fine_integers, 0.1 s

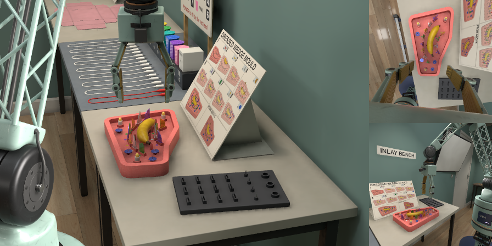R 590 -379 1002, 0 0 -100, -26 -96 0, 116. Base. Camera -959 -50 1653, 87 -25 -42, -28 -96 0
59039,-37852,100225,31109,-4162,-60,11553,0,0,0

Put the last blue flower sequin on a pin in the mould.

60004,-37720,100944,31127,-4104,-10,14823,-10,2,-1
